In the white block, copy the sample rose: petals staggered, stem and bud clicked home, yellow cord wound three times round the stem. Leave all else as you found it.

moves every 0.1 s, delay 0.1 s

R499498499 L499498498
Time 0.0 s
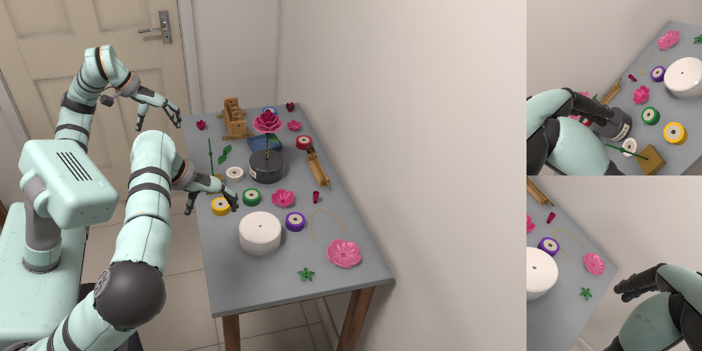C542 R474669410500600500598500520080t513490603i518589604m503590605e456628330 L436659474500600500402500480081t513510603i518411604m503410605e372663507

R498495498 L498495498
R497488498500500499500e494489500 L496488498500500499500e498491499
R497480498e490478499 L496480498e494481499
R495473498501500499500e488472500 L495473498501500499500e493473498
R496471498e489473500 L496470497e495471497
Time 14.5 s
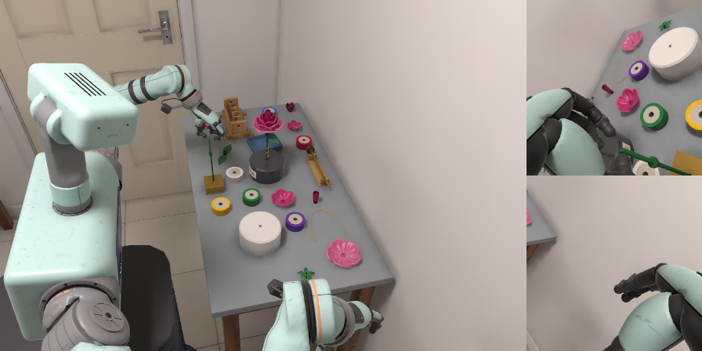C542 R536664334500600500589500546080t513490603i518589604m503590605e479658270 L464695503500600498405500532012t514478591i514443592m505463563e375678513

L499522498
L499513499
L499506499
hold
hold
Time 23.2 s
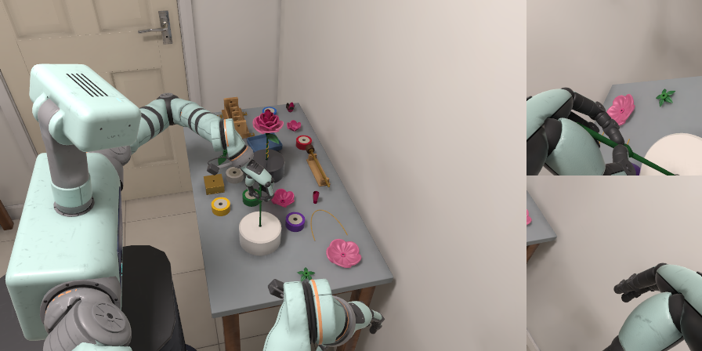C542 R536664334500600500589500546080t513490603i518589604m503590605e479657270 L503698447507600495408508538000t515469591i518457592m505463553e433672516

hold
Lt501496498i501503498
Lt501500500i501501500
Lt500501500i501499500
L499497500t500502500i501499500
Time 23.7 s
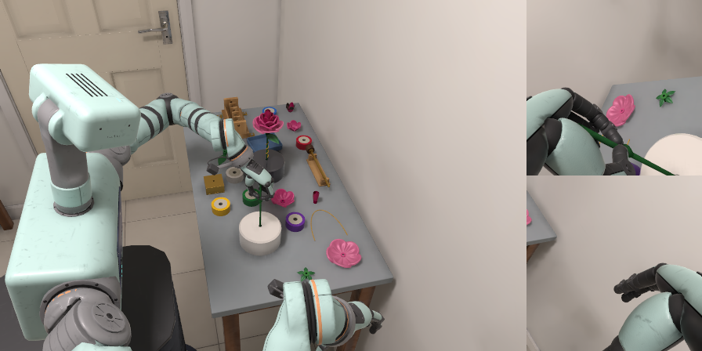C542 R536664334500600500589500546080t513490603i518589604m503590605e479657270 L503698447507600495408508538000t516470591i517456593m505463553e433672516

Lt500502500i501498500
Lt500503500i501497500
Lt499508499i499489499m500501503
Lt499508500i499489499m500500505
Lt499504499i497492499m500500506
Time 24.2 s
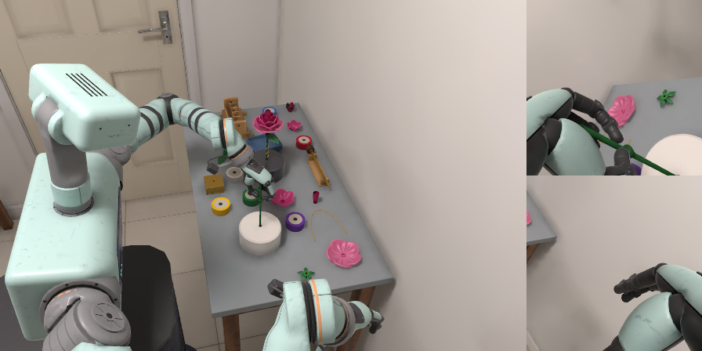C542 R536664334500600500589500546080t513490603i518589604m503590605e479657270 L503698447507600495408508538007t515476591i517449592m505463554e433672516

Lm500500505
Lt500499500m500500504
Lm500500503
Lm500500502
hold
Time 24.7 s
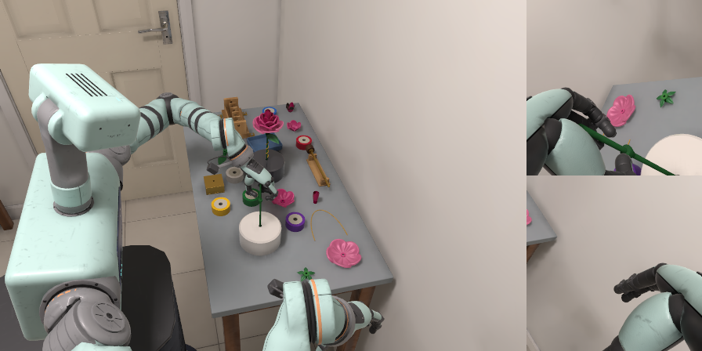C542 R536664334500600500589500546080t513490603i518589604m503590605e479657270 L503698447507600495408508538012t514478591i515443592m505463562e433672516

hold
Rm500499500
Ri498500500m500487500
Ri497500500m500460488
Ri496500500m501453471
Ri497500500m502464460
Rm502484469
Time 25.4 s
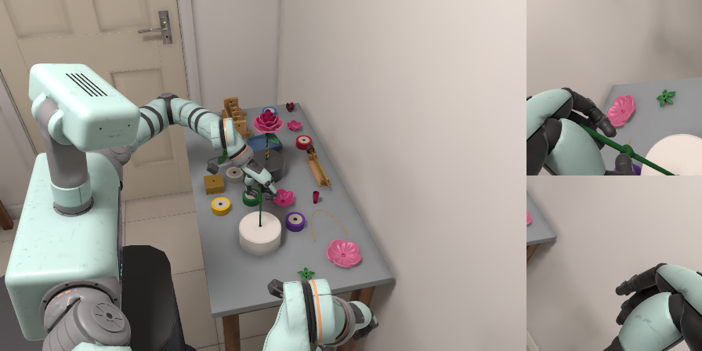C542 R536664334500600500589500546063t513490603i514589604m504541579e479657270 L503698447507600495408508538012t514478591i515443592m505463562e433672516

Ri499500500
Rm500499494
hold
R499502506t500505501i500495501m500500499 L499492500
R500508517t500509500i500489498 L499480500500499500500
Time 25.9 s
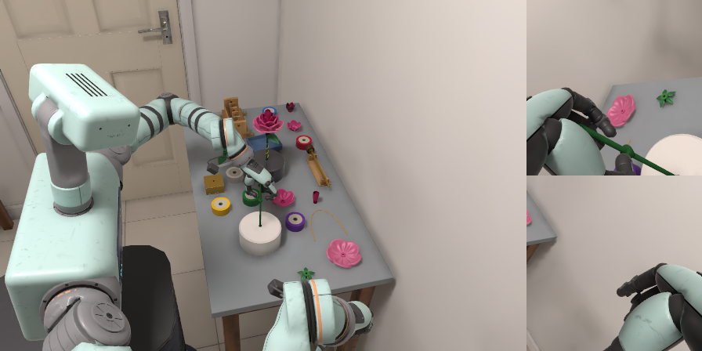C542 R536665335500600500589500546059t513490604i513588604m505537562e480658270 L503697447507600495408508538012t514478591i515443592m505463562e433671516

R501514529500501500500t500512495i500489495 L499468500500498500500
R502520539t500513488i500488488 L499458500500498500500
R502523544500501500500t500512487i500489488e527518528 L499452503500498500500e508472498
R502523545t500511491i500490492e526520532 L499452506500497501500e506472499
R502523545501502499500t501511496i501490497e524519534 L499456515501495502500e499472500
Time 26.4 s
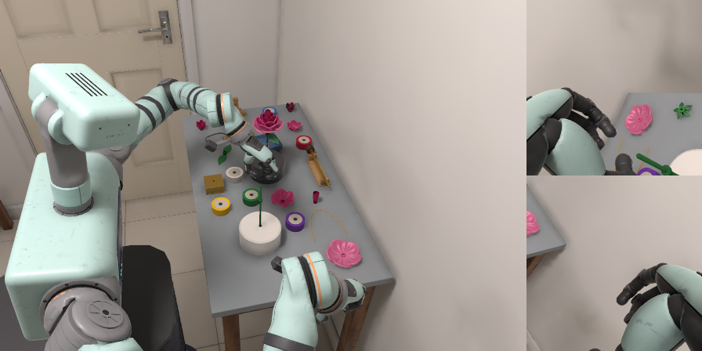C542 R538676355499600500590501545029t513510592i513567592m505537562e492664282 L503675449507600495406508534012t515478591i515443592m505463562e437657516

R502523545t501510499i501489500e522519535 L498463526501493502500e490476503
R501523545t501511499i501489500e520519537 L497473536501491502500
R501524546500501500500i501495500e517519539 L497484543501490502500
R502523546500502499500i501496500e514518540 L497492546501489502500
R502523545t500501500i500499500e511518541 L497497547502489502500
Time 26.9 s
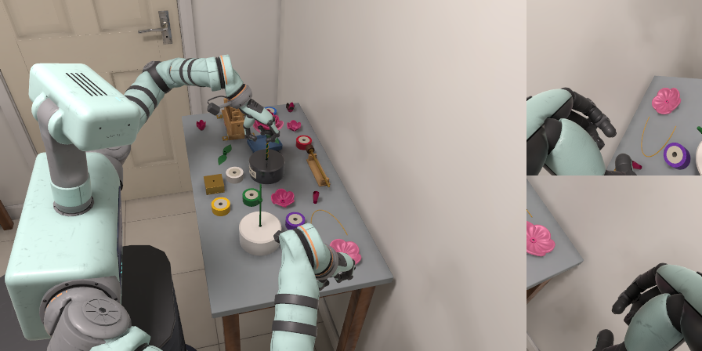C542 R540690380500600499591500542010t514524590i515555592m505537562e503673303 L502663469503600498402503517012t515478591i515443592m505463562e425647519

R502524544501501500500t500499499i501492497m500500499 L497499542502490502500
R502524544501502500500t500497500i500499500m500499500 L498499533501492502500
R502524544t500501500i500499500 L498499523501494502500
R503524544501501499500t501510497i501493497m500500499 L498499514
R503524544501501499500t500501500i499501500m500501500 L499499507501498500500
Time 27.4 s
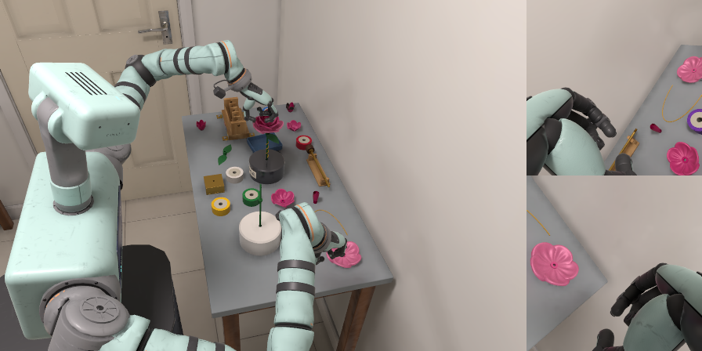C542 R542704405499600500592501539005t514525590i515551591m505536562e506681325 L501663486500600499400500504012t515478591i515443592m505463562e416644520

R502524544501501499500t500500501
R502523543501502499500i499505502m500500501
R502523543
R502524543501501499500
R502524544501501499500
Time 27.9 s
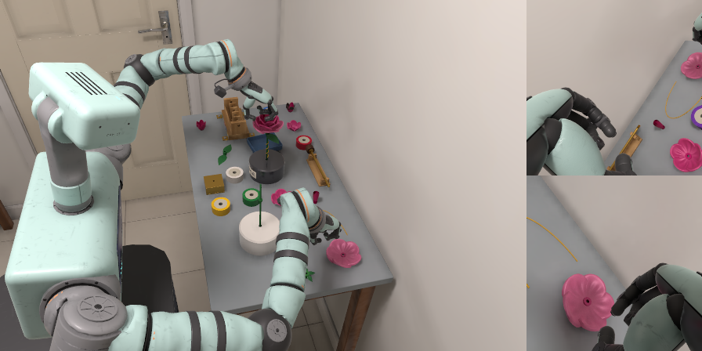C542 R544718430499600500593501537007t514525591i515553591m505537562e502684349 L501663487500600500400500503012t515478591i515443592m505463562e416644520

R502521539501501499500
R502516530501501499500
R501511521501501499500
R500507512
R500503506
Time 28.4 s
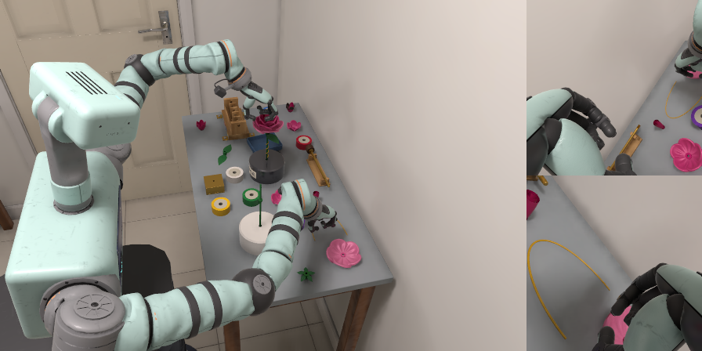C542 R545727446500600500593500536007t514525591i515553591m505537562e496681367 L501663487500600500400500503012t515478591i515443592m505463562e416644520

hold
L499498499
hold
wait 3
L499498498
R499498498 L499498497
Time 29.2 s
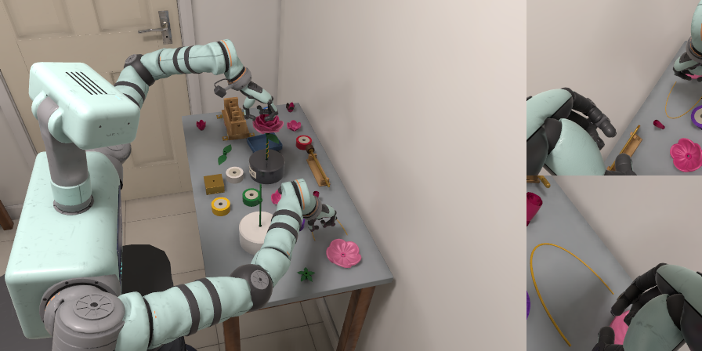C542 R545727447500600500593500536007t514525591i515553591m505537562e495681368 L501663487500600500400500503012t515478591i515443592m505463562e416644520

hold
hold
hold
R492516503500502500500
R487532508500504500500e487506517
R490531506500503500500e489501515
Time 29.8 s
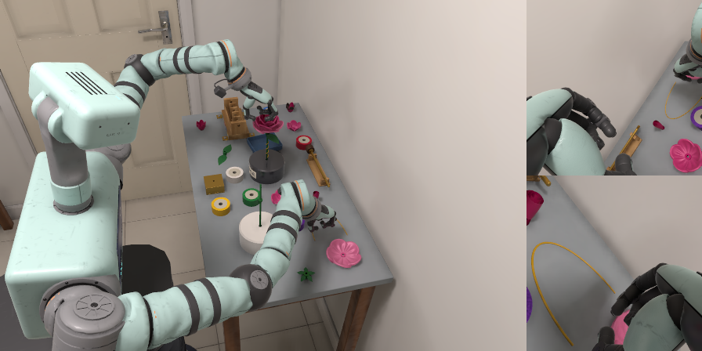C542 R543733448500600500594500534007t514525591i515553591m505537562e493683371 L501663486500600500400500503012t515478591i515443592m505463562e416644520

R496521501e493499510
R498510498e496499505
R499502497e498500503
Re499500503
Rt500503500i500498501
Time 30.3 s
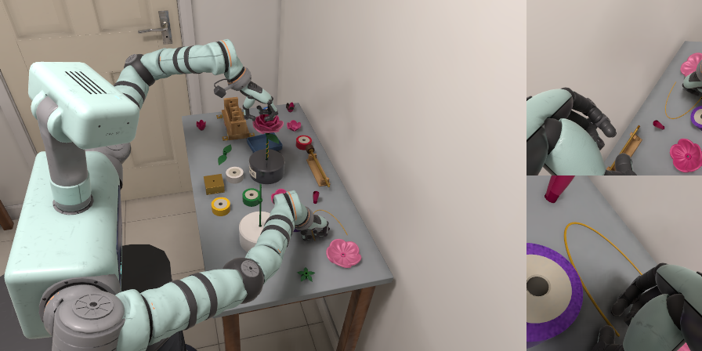C542 R541741449500600500595500532006t515526590i515553591m505537562e491683373 L501663486500600500400500503012t515478591i515443592m505463562e416644520

Rt500505500i500496501
hold
Ri500496500
Rt500502500i500496500
Rt500502500i500496501
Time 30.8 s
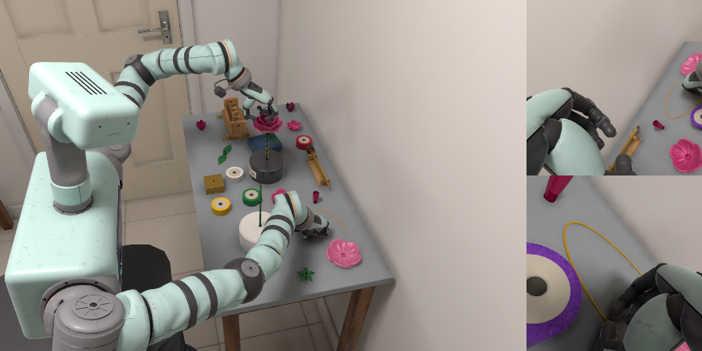C542 R542741449500600500595500532000t515530590i515549591m505537562e491683373 L501663486500600500400500503012t515478591i515443592m505463562e417644520

Rt500503500i500496501
Rt500503500i500496500
Rt500504500
Rt500504500i501496500
hold
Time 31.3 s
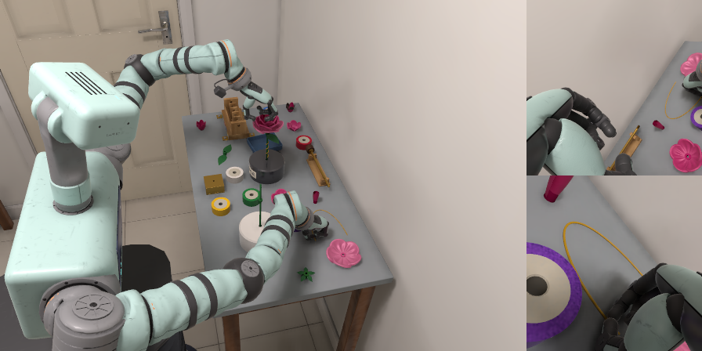C542 R542741449500600500595500532000t515534591i516544591m505536562e491683373 L501663486500600500400500503012t515478591i515443592m505463562e416644520

Rt500504500
Rt500502499i500498499
Rt500505497i500496497m500500498
Ri500495497m500500497
hold
Rm500500497
Rm500500497
hold
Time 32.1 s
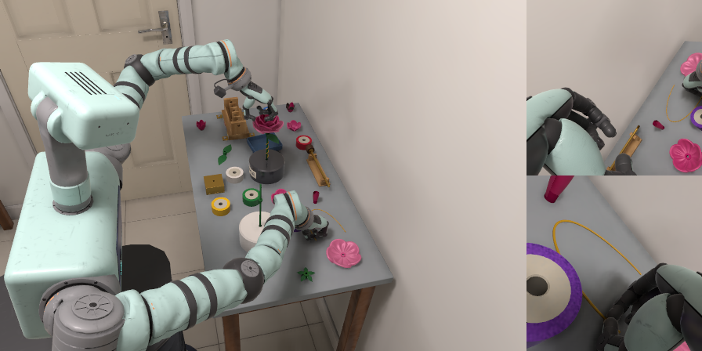C542 R542741449500600500595500532000t514534591i516544591m506537558e491683373 L501663486500600500400500503012t515478591i515443592m505463562e417644520

Rm500500497
hold
R499497498m500500498
R499485498m500500498e506492499
R499470499e511483496
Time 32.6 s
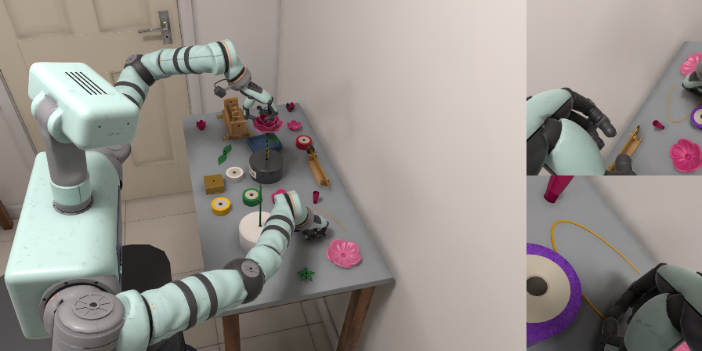C542 R542738449500600500595500532000t514534591i516544592m506537555e493681372 L501663486500600500400500503012t515478591i515443592m505463562e417644520

R498456499i501495497m500501498
R498447498
R499443498
R499444497
R496450487e512478487
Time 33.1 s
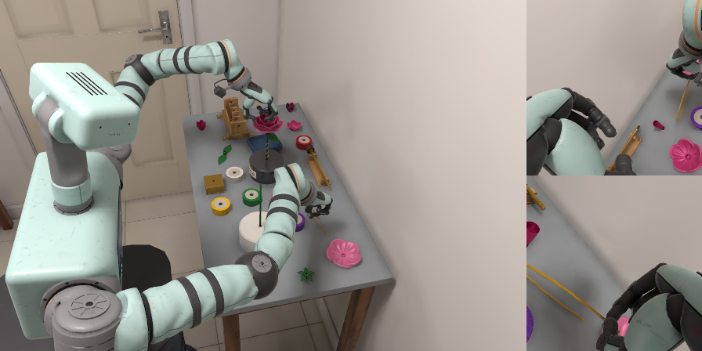C542 R542711449500600500595500532000t514534591i516544592m506538553e499670368 L501663486500600500400500503012t515478591i515443592m505463562e416644520

R494460474500498500500e516487473
R492478459500497500500e517504459
R490495448499496501500e516515449
R487504444499496501500e512516446
R484506446499496501500
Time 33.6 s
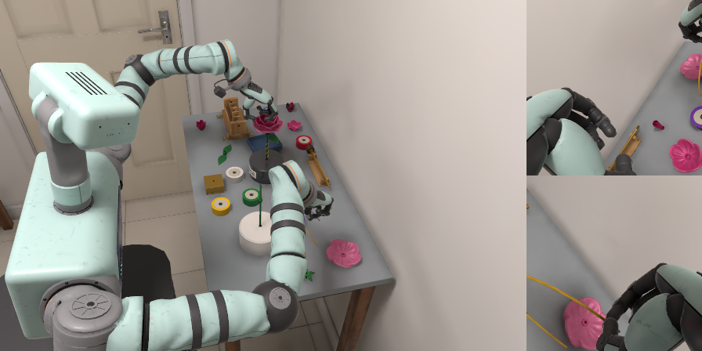C542 R537702427501600501593499537000t514534591i516544592m506538553e508671344 L501663486500600500400500503012t515478591i515443592m505463562e416644520

R475506451499495501500
R466507457499494501500
R458507467499495501500
R451507476499495502500
R447506484499495502500
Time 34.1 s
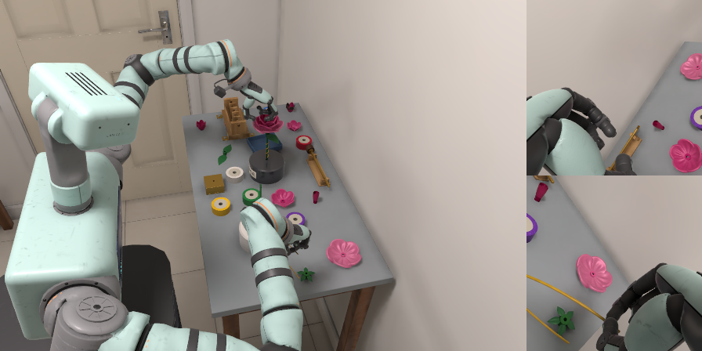C542 R517706407501600501589499546000t514534591i516544592m506538553e507675322 L501663486500600500400500503012t515478591i515443592m505463562e416644520

R446507489499495501500
R451512489499495501500
R460519485499496501500
R481528481500497501500
R503534479
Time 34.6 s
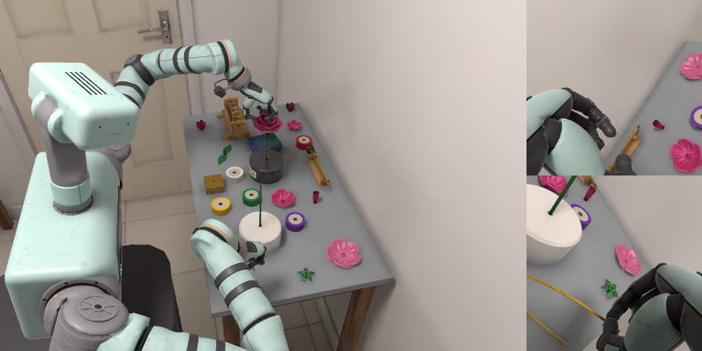C542 R496715400501600500585499553000t514534591i516543592m506538553e505681318 L501663487500600500400500503012t515478591i515443592m505463562e416644520

R514536478
R517536479499500501500
R517535480
R516532481
R510524487
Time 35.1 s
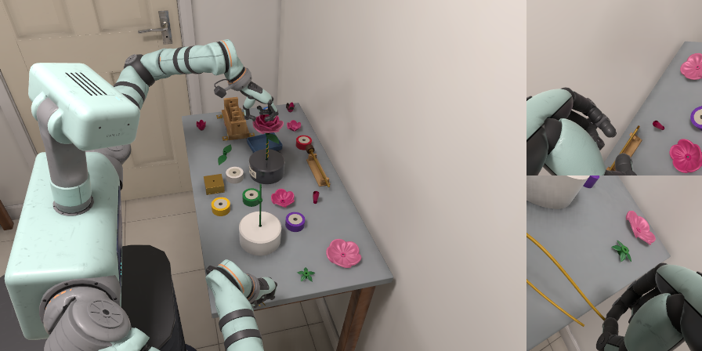C542 R505735389500600499584501554000t514534591i516543592m506538553e496690302 L501663486500600500400500503012t515478591i515443592m505463562e416644520

R503515494
R500508498
R499503499
R499500500
hold
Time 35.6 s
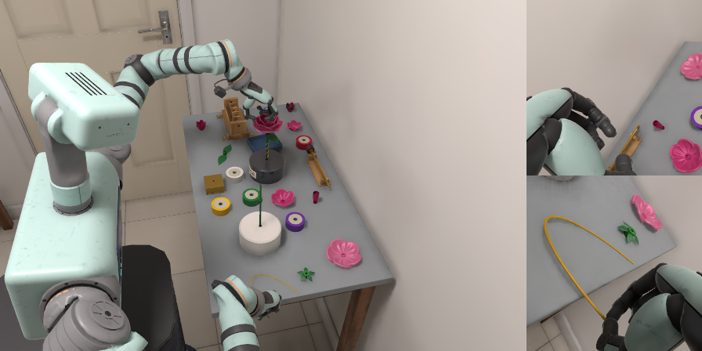C542 R506740387500600499584501554000t514534591i516543592m506538553e494692300 L501663486500600500400500503012t515478591i515443592m505463562e416644520

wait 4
R500499500
hold
hold
hold
Rt501504497i501497498m500500501
Rt501498498i500503499m500500502
Rt500492500i499509500m500499507
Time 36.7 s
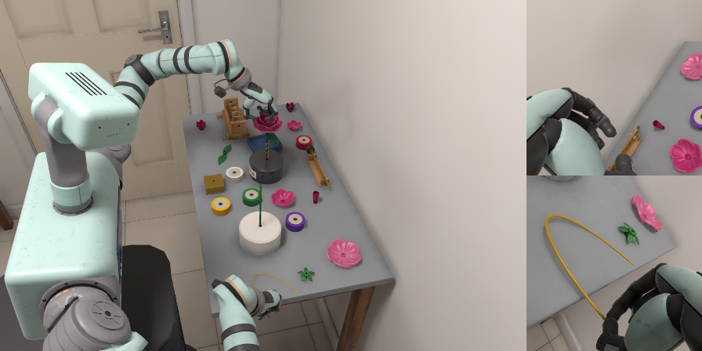C542 R506740388500600499584501554000t515534591i516543592m506538553e494692300 L501663486500600500400500503012t515478591i515443592m505463562e416644520

Rt500490501i498511501m500500507
Rt499492501
Ri499504500m500500504
hold
hold
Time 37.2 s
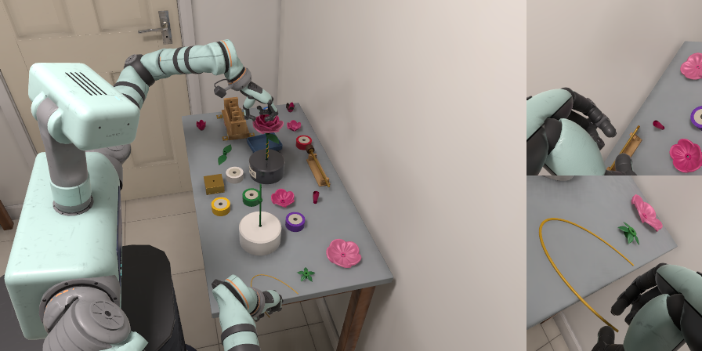C542 R506740388500600499584501554008t514525591i515554592m506537562e494692300 L501663486500600500400500503012t515478591i515443592m505463562e416644520

R500493499
R502482498
R506473495
R511468493
R510473493
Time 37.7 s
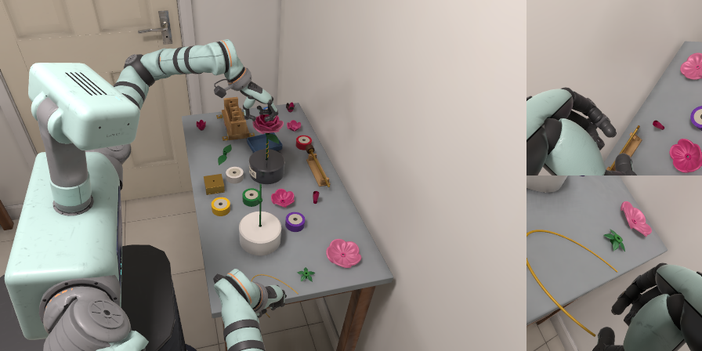C542 R509730386500600499584500554008t514524591i515555592m506537562e496686299 L501663486500600500400500503012t515478591i515443592m505463562e416644520

R505486496
hold
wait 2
Rt501499501i500501502
Rt501494507i499508509m499500510
Rt500482513i500521513m498512529
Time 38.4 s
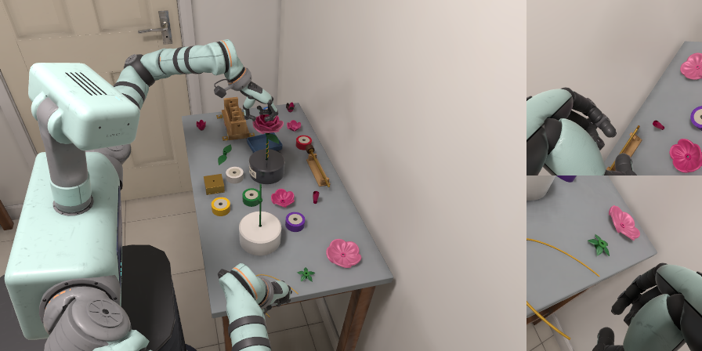C542 R510727385500600499584501554011t515523593i514557595m505536564e497683298 L501663486500600500400500503012t515478591i515443592m505463562e416644520

Rt501474512i502528510m498537540
Rt499472506i503523504m499549532
Rt498481500i504512500m500541514
Ri502506499m500522502
Rm500509499
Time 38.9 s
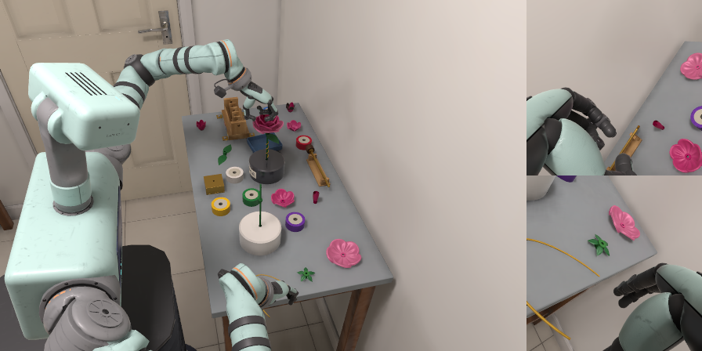C542 R510727385500600499584501554080t513491604i517587605m504586606e497683298 L501663486500600500400500503012t515478591i515443592m505463562e416644520

hold
hold
hold
R499501500t500503501i500499500m500499500
R498503500t500511501i500494501m500493500
R497503500t500516501i500488501m500488500
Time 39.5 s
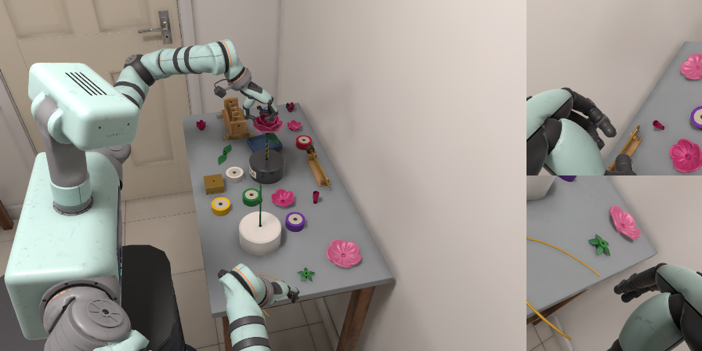C542 R510728385500600499584501554080t513493604i517587605m504587605e497684298 L501663486500600500400500503012t515478591i515443592m505463562e416644520

R496503501501500500500t500514500i500486500m500488500
R497503501t500512500i500488500m500488500
R497503500t500512500i500488500m500488500
R497504500500499500500t500514500i500487500m500488500
R497503501t500513500i500488500m500488500
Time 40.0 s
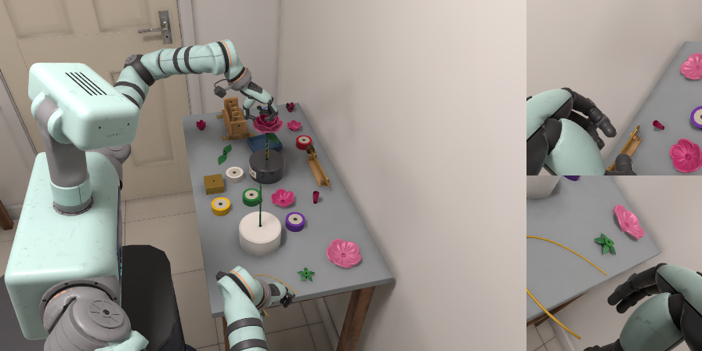C542 R509730386500600500584500554040t513514605i517566605m504568605e496686298 L501663486500600500400500503012t515478591i515443592m505463562e416644520

R497503501i500489500m500488500
R497503501t500502500i500495500m500495500
R497503500t500502500i500496500m500495500
R497503500t500503499m500499499
R497503501t500501500m500498500
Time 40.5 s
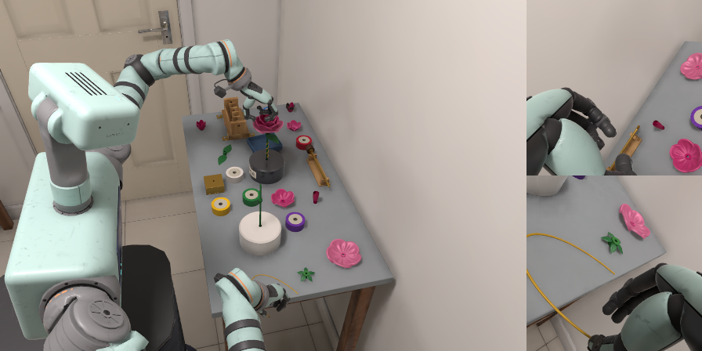C542 R508733387500600500584500554021t513523604i517556605m504557605e496688299 L501663486500600500400500503012t515478591i515443592m505463562e416644520

R497503501t500502500i500498500
R497503501t500505499i500496499m500498500
R497503500t500499500i501500500m500499500
R497503500t500498500
R497503501
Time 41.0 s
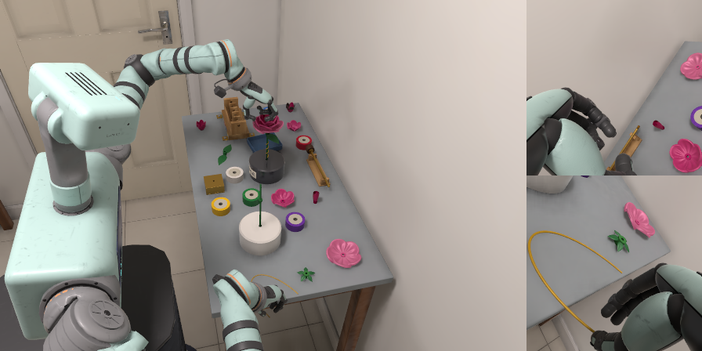C542 R507735388500600500584500554018t513524604i518554605m504556605e495690300 L501663486500600500400500503012t515478591i515443592m505463562e416644520

R497504501i500501500
R497506501
R498508500500499499500
R499509499
R499506499
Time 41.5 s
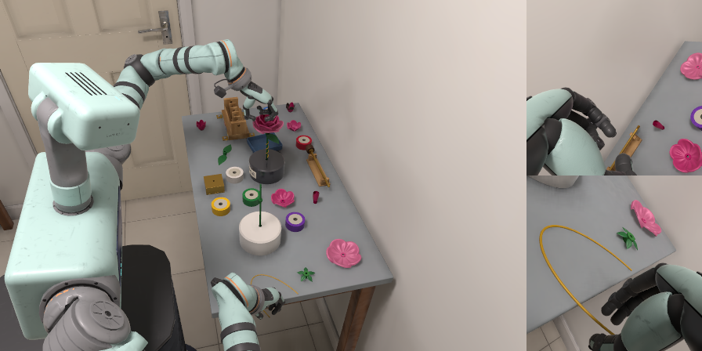C542 R506740388501600500583500555020t513523604i518555605m504556605e494693301 L501663486500600500400500503012t515478591i515443592m505463562e416644520

hold
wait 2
Rt500504500i500496500m500495500
hold
Rt500504500i500496500m500495500
Rt500504500i500495500m500495500
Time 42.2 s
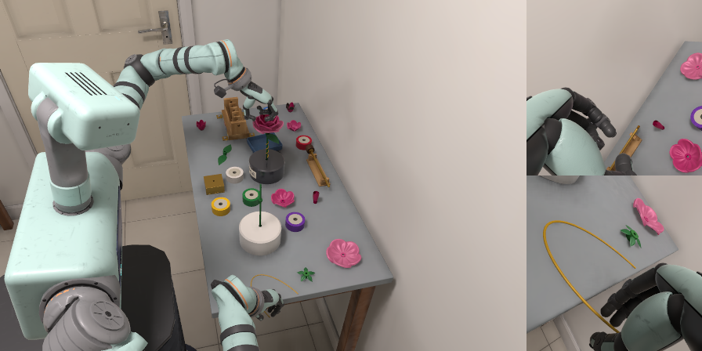C542 R506740388501600500583500555013t513526604i518552605m504552605e493694300 L501663486500600500400500503012t515478591i515443592m505463562e416644520

Rm500495500
Rt500503500i500495500m500495500
Rt500504500i500495500m500495500
Ri500495500m500495500
Rt500504500i500495500
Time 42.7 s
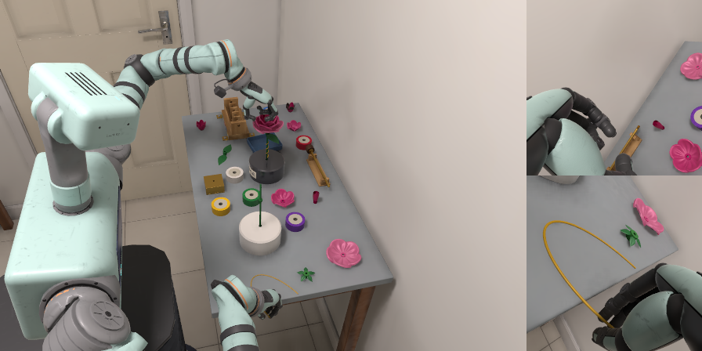C542 R506740388501600500583500555001t513531604i518546606m504544605e493694300 L501663486500600500400500503012t515478591i515443592m505463562e416644520

Rt500504500
Rt500504500
Rt500501500i499498499
Rt500505498i499495498m500497499
Rt501509497i499492497m500496498
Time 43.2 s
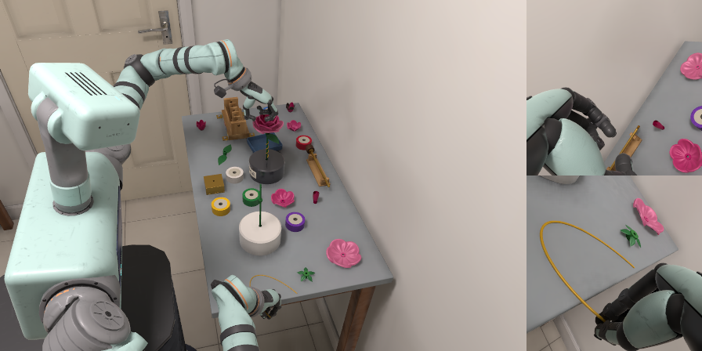C542 R506740388501600500583500555000t513534605i518542605m504542605e493694300 L501663486500600500400500503012t515478591i515443592m505463562e416644520

Rt501511496i499492497m500495498
Ri499492497
hold
Lt500501501i499499502m500500501
Lt500506507i499492509m499500510
Lt500517513i500480513m498489528
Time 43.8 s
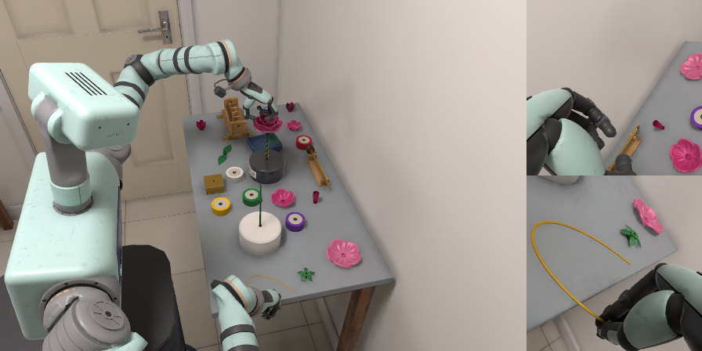C542 R506740388501600500583500555000t511536604i517540605m503538604e493694300 L501663486500600500400500503013t514478591i514442593m505463563e416644520

Lt501524512i502474510m498463540
Lt499526506i504479504m499451532
Lt498518500m500462515
Li502495499m500479501
Lm500490499
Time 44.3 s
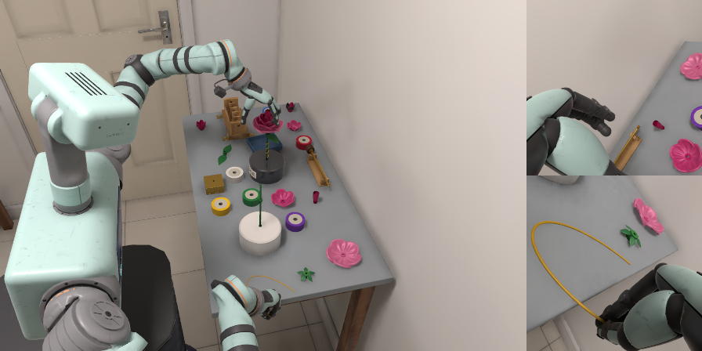C542 R506740388501600500583500555000t511536604i517540605m503538604e493694300 L501663486500600500400500503081t514509604i517413605m503418606e416644520

hold
hold
hold
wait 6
R495497499501504500500e501500503 Lt500492501i500503501m500503500
R490495499501509500500 Lt500486501i500508501m500509500
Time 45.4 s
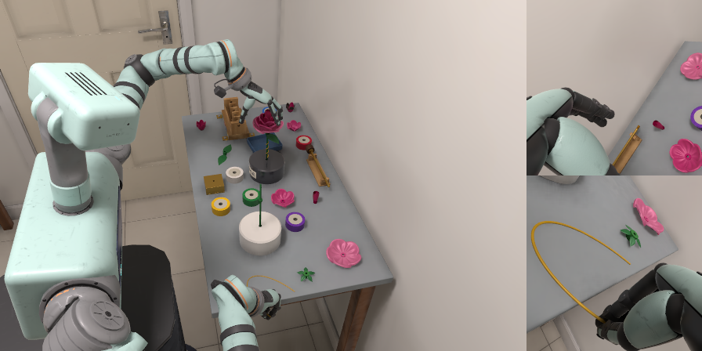C542 R505740388500600500584500554000t511536604i517540605m503538604e494694301 L501663486500600500400500503081t513510603i517411604m503411605e416644520

R485494498500513500500 Lt500484501i500512501m500512500
R483495498500515501500 Lt500486500i500511500m500512500
R482496498500516500500 Lt500487500i500510499m500512500
R482497497499516500500 Lt500486500i500510500m500512500
R483499493499516500500 Lt500487500i500511500m500512500
